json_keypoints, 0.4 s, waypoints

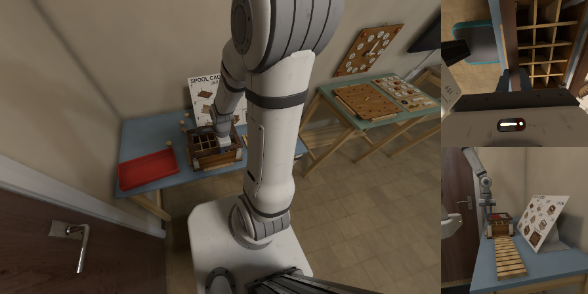R 385 22 128, 0 0 -100, 100 0 0, 21. Base. Camera -8 132 738, 54 -15 -83, -26 -97 0
{"arm": {"points": [384.8, 22.3, 247.5, 364.1, 21.6, 127.5, 405.5, 21.8, 127.5]}, "base": [0.0, 0.0, 0.000]}

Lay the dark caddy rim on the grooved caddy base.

{"arm": {"points": [385.3, 23.3, 244.2, 375.3, 22.7, 124.2, 395.7, 22.8, 124.2]}}
